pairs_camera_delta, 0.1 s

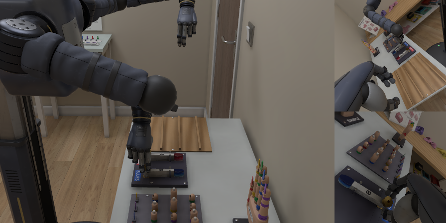R -70 174 1098, -1 89 45, -3 45 -89, 27, tips 15 26 124, 24 68 125, 7 68 125, -10 40 66, -22 39 59. L 60 -283 1370, -1 89 45, 6 -45 89, 30, tips 15 -24 124, 24 -69 125, 7 -69 125, -10 -40 66, -21 -39 60. Camera 699, 0 -89 -45

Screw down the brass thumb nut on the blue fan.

R: position x=+0 y=+0 z=+0 rotation rx=+0.0 ry=+0.2 rz=+0.1 grip=-8 thumb thumb_x=+0 thumb_y=+4 thumb_z=+0 index index_x=+0 index_y=-4 index_z=+0 middle middle_x=-1 middle_y=-5 middle_z=+0 ring ring_x=+0 ring_y=+0 ring_z=+0 little little_x=+1 little_y=-1 little_z=+0 | L: position x=+0 y=+0 z=+0 grip=-1 thumb thumb_x=+0 thumb_y=+0 thumb_z=+0 index index_x=+0 index_y=+0 index_z=+0 middle middle_x=+0 middle_y=+0 middle_z=+0 ring ring_x=+0 ring_y=+0 ring_z=+0 little little_x=+0 little_y=+0 little_z=+0
